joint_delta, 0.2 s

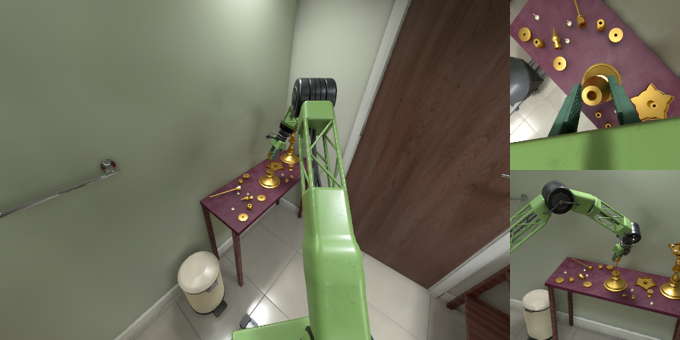R joints 10 50 77 28 65 -124, 983 -60 896, -7 44 -89, 99 16 0, 42. Torso joints 566. Base. Head -9 35. Camera 27 182 1504, 81 -12 -58, -15 -99 0

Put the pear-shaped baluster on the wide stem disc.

R500506505503490494491 B500500500 E501500
